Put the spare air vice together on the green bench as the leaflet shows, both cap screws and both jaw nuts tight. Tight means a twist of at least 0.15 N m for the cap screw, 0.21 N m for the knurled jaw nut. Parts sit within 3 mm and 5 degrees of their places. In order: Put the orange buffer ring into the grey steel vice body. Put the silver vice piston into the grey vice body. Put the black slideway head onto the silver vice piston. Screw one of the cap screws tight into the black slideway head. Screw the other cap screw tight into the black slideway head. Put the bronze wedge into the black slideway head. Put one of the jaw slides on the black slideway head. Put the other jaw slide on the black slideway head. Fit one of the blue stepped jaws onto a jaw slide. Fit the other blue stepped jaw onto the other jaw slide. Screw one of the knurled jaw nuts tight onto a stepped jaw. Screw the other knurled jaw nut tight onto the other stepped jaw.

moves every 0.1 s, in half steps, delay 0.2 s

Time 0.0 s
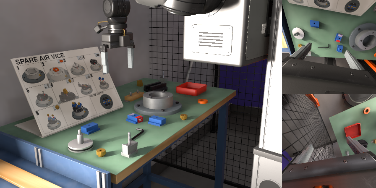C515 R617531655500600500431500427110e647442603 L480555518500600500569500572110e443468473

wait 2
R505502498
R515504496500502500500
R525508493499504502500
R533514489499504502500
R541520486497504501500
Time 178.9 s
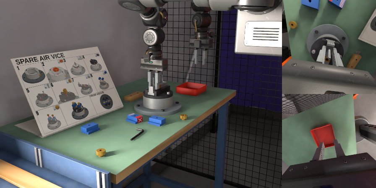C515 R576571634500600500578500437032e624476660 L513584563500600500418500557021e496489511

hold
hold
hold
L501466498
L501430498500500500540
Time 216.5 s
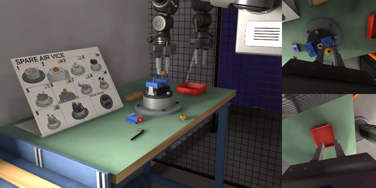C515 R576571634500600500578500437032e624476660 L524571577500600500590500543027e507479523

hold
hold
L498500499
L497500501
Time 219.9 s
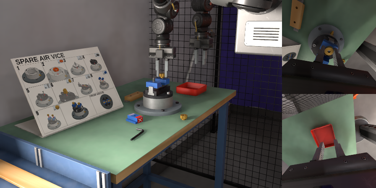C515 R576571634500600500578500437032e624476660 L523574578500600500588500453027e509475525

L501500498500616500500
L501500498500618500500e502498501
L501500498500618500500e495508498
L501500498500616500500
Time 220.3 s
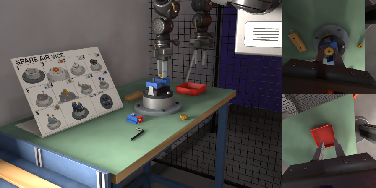C515 R576571634500600500578500437032e624476660 L523574578500600500530500405027e511472526

L501500498500616500500e498502499
L501500498500616500500e498502499
L501500498500616500500e498502499
L501500498498618499500e498504499
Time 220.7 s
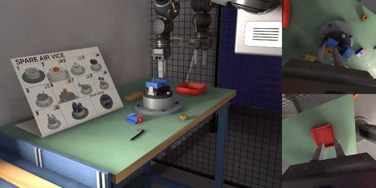C515 R576571634500600500578500437032e624476660 L523575578500600501454500411027e511472526

L501500498498618499500
L501500498500616500500e500500500
L501500498500616500500e498502499
L499500497500616500500e498502499
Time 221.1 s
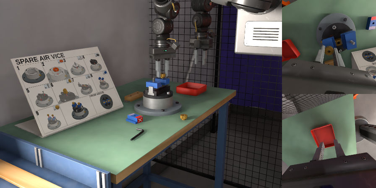C515 R576572634500600500578500437032e624476660 L523575578500600500405500469027e511472526

L499500497498616499500e500502500
L499500497498616499500e502498501
L499500497500618500500e500500500
L499500497500618500500e503500503
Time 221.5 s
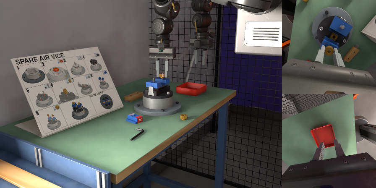C515 R576572634500600500578500437032e624476660 L523575578500600500410500544027e511472526

L499500497500616500500e500500500
L499500497500616500500e501504503
L499500497500618500500
L499500497499610502500
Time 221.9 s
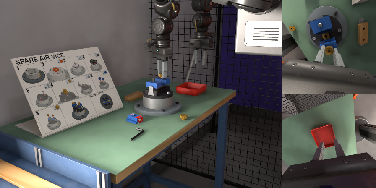C515 R576571634500600500578500437032e624476660 L524575578500600500468500595027e511472526

L499500497499574502500
hold
hold
hold
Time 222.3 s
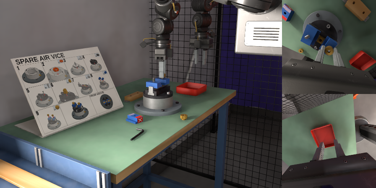C515 R576571634500600500578500437032e624476660 L524575578500600500528500596027e513469527

L499500497500500500510
L499500497500500500508
hold
hold
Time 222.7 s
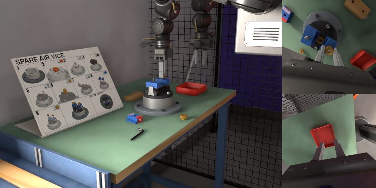C515 R576571634500600500578500437032e624476660 L523575578500600500529500596029e513469527

L501500503499492502500
L501500503500456500500
L502500501500414500500
L499500497500388500500
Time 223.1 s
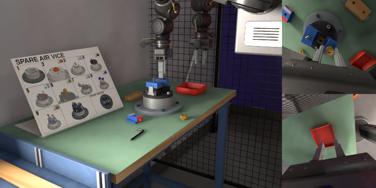C515 R576571634500600500578500437032e624476660 L523575578500600500525500597035e513469527

L499500497500382500500
L498500499500380500500
L500500500500380500500
L500500500500380500500
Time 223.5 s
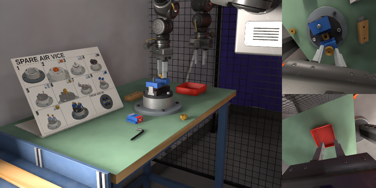C515 R576571634500600500578500437032e624476660 L523575578500600500455500589035e510474525

L502500501500380500500
L500500500500380500500
L500500500500382500500e496514498
L501500498500382500500e498508499
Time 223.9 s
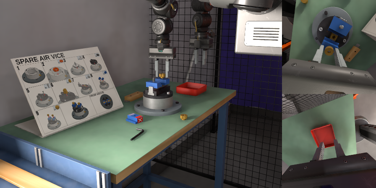C515 R576571634500600500578500437032e624476660 L524575578500600500404500530035e507480524

L500500500499380502500e500496500
L500500500500378500500e502496501
L500500500500380500500e502496501
L500498500500382500500e500500500
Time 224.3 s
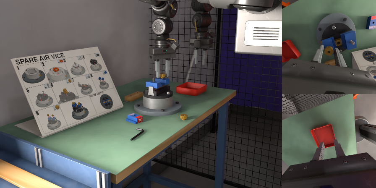C515 R576571634500600500578500437032e624476660 L523575578500600500412500452035e507483524

L501500498500382500500e498504499
L500500500500380500500e500498500
L500500500500380500500e500500500
L500500500500380500500e502496501
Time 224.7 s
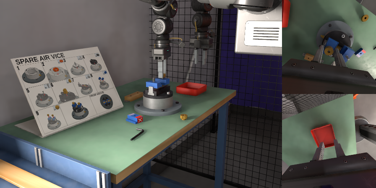C515 R576571634500600500578500437032e624476660 L523575578500600500473500404035e507482524

L500498500500380500500e500500500
L501500498500382500500e500498500
L501500498500382500500e500500500
L498500499500382500500e500502500
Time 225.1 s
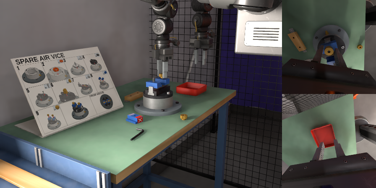C515 R576571634500600500578500437032e624476660 L523575578500600500550500414035e507482524

L500498500500380500500e500500500
L500500500500380500500e500498500
L501500498500380500500e502494501
L500500500500380500500
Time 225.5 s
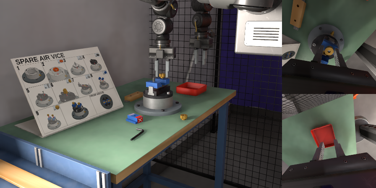C515 R576571634500600500578500437032e624476660 L523575578500600500597500475035e507482524

L500498500500388500500e496514498
L500500500500424500500
L500500500500466500500
hold
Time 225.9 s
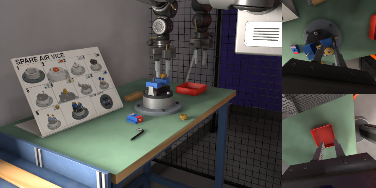C515 R576571634500600500578500437032e624476660 L523575578500600500587500549035e507484524

hold
L501500498500500500478
hold
L498500499
hold
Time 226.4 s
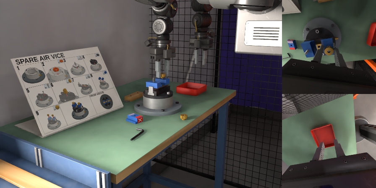C515 R576571634500600500578500437032e624476660 L524575578500600500583500556035e507484524

hold
hold
L500500500500508500500
L500500500500544500500
L500500500500586500500
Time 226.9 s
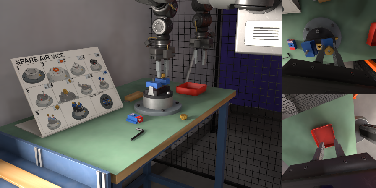C515 R576571634500600500578500437032e624476660 L524575578500600500583500556027e506484524

L500500500500614500500e507470503
L500500500500620500500
L500500500500620500500
L500500500500618500500e516466509
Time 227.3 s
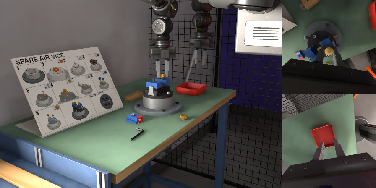C515 R576571634500600500578500437032e624476660 L523575578500600500599500513027e507481524

L500500500500620500500
L501500498500620500500
L501500498500620500500
L501500498500618500500e505490502
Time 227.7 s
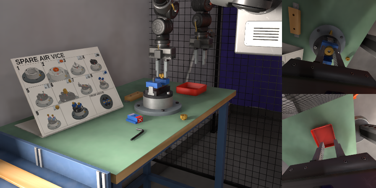C515 R576571634500600500578500437032e624476660 L523575578500600500578500438027e510475525

L501500498500618500500e500500500
L501500498500618500500e496506498
L501500498500620500500
L501500498500618500500e500500500
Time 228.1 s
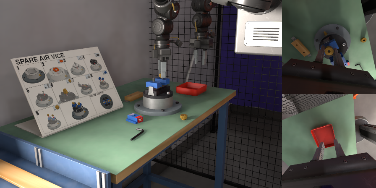C515 R576572634500600500578500437032e624476660 L523575578500600500510500401027e511472526

L501500498500620500500e500500500
L501500498500618500500e501504503
L501500498498618499500e503502503
L502500496500620500500e501504503
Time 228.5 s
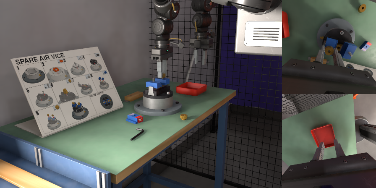C515 R576572634500600500578500437032e624476660 L523575578500600501436501423027e511472526

L502500496500620500500e498504499
L502500496500620500500e498504499
L499500497498620499500e503502503
L499500497498618499500e500500500
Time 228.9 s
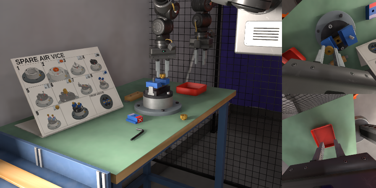C515 R576572634500600500578500437032e624476660 L523575578500600501400500492027e511472526

L499500497500618500500e502496501
L499500497500618500500e500500500
L499500497500620500500e496506498
L499500497500620500500
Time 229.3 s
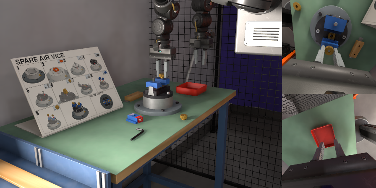C515 R576571634500600500578500437032e624476660 L524575578500600500425500566027e511472526

L499500497500618500500
L499500497499612502500
L499500497499574502500
L499500497499534502500
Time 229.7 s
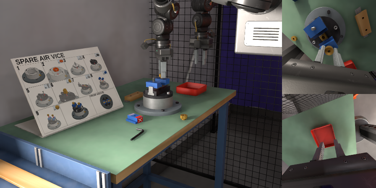C515 R576571634500600500578500437032e624476660 L524575578501600500494500600027e512471526

hold
hold
L498500499500500500500
hold
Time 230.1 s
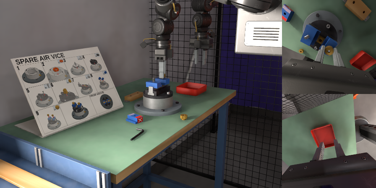C515 R576571634500600500578500437032e624476660 L524575578500600500527500596027e514468527

hold
L498500499500500500510
L498500499500500500508
hold
hold
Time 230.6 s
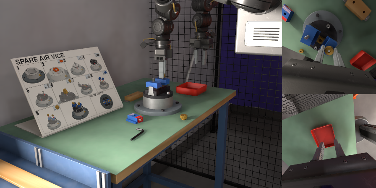C515 R576571634500600500578500437032e624476660 L523575578500600500527500596035e514468527

L503500499500476500500
L503500499500434500500
L500500500500398500500
L500500500500384500500
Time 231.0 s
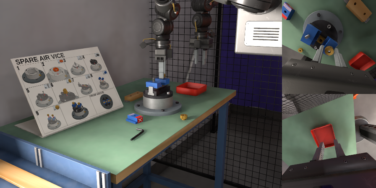C515 R576571634500600500578500437032e624476660 L523575578500600500518500598035e514469527

L498500499500382500500
L500500500500380500500
L502500501500382500500
L500500500500382500500
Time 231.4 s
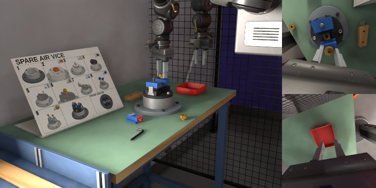C515 R576571634500600500578500437032e624476660 L523575578500600500445500583035e510474525

L500500500500382500500
L500500500500380500500
L500500500500382500500e496514498
L501500498500382500500
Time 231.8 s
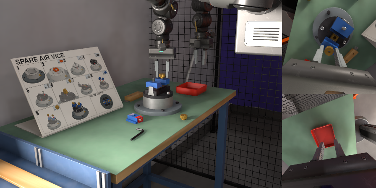C515 R576571634500600500578500437032e624476660 L523575578501600500402501519035e507481524

L500498500499382502500e500496500
L501500498500380500500e502496501
L500500500500380500500e502492501
L500500500500382500500e500500500
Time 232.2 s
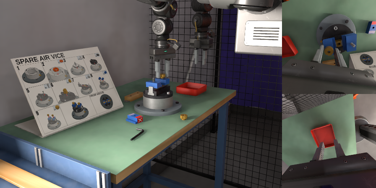C515 R576571634500600500578500437032e624476660 L523575578500600500417500444035e506483523

L500498500500382500500e500502500
L500500500500382500500e500498500
L500500500500380500500e500500500
L500500500500380500500e500498500
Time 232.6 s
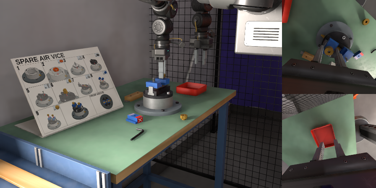C515 R576571634500600500578500437032e624476660 L524575578500600500482500402035e507483524

L501500498500380500500e500502500
L499500497500382500500e500498500
L501500498500382500500e500500500
L500500500500380500500e500498500
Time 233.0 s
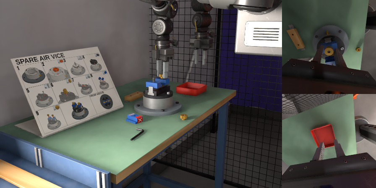C515 R576571634500600500578500437032e624476660 L523575578500600500558500419035e507483524

L500500500500380500500e500500500
L500498500500380500500e500498500
L500500500500382500500e498504499
L500500500500382500500e498504499
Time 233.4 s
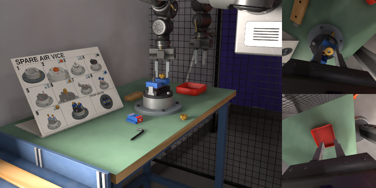C515 R576571634500600500578500437032e624476660 L523575578500600500599500485035e507482524

L500500500500406500500
L501500498500448500500
hold
L500500500
